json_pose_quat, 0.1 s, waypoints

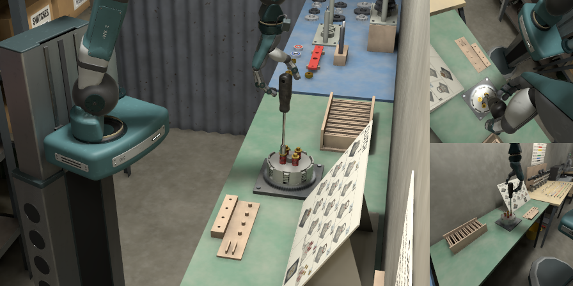R 430 288 301, 51 31 -80, -69 -41 -60, 55, tips 15 12 125, 24 81 126, 6 82 125. Base. Camera 1182 -1097 1041, -50 71 -50, 83 56 -2
{"arm": {"position": [0.430, 0.288, 0.301], "rotation": [0.274, -0.826, 0.468, -0.156], "gripper": 0.055, "thumb": [0.015, 0.012, 0.125], "index": [0.024, 0.081, 0.126], "middle": [0.006, 0.082, 0.125]}, "base": [0.000, 0.000, 0.000]}

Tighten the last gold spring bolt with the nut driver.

{"arm": {"position": [0.430, 0.288, 0.300], "rotation": [0.273, -0.824, 0.472, -0.156], "gripper": 0.056, "thumb": [0.015, 0.011, 0.124], "index": [0.024, 0.082, 0.126], "middle": [0.006, 0.081, 0.126]}, "base": [0.000, 0.000, 0.001]}
